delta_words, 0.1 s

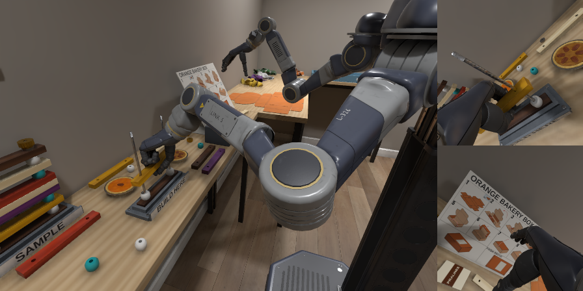R 81 159 1123, -8 99 7, -91 -10 41, 96, tips 15 -12 123, 21 106 124, 4 106 125, -13 107 122, -28 104 102. L -156 344 522, -6 99 -14, 95 1 -32, 0, tips 14 -48 118, 23 -53 122, 5 -53 120, -10 -43 57, -21 -38 54. Base. Camera 412, 1 44 90, 100 -2 0

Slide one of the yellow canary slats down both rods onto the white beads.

R left 1 tipaway 0t500500500i500500500m500500500r500500500 L right 1 down 2 tipright 1t500502500i500499500m500499500r500500499l500500500 B500500500
